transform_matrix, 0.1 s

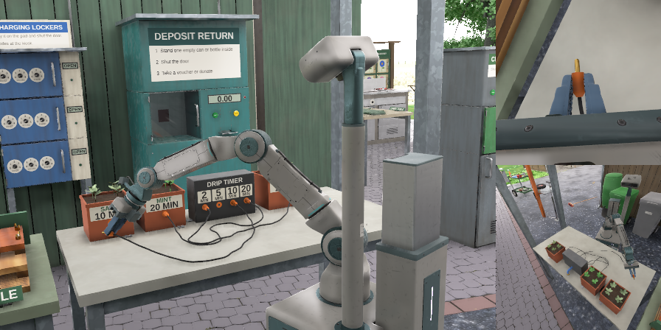R 685 404 87, 44 47 -77, 31 -88 -36, 14. Base. Camera -768 1105 602, 73 -66 -20, -67 -74 -4
matrix: 0.845 0.305 0.439 0.685 0.076 -0.881 0.466 0.404 0.529 -0.360 -0.768 0.087; gripper: 0.014
base: 0.000 0.000 0.000

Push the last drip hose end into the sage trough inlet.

matrix: 0.849 0.153 0.505 0.702 -0.093 -0.899 0.429 0.387 0.520 -0.411 -0.749 0.086; gripper: 0.000
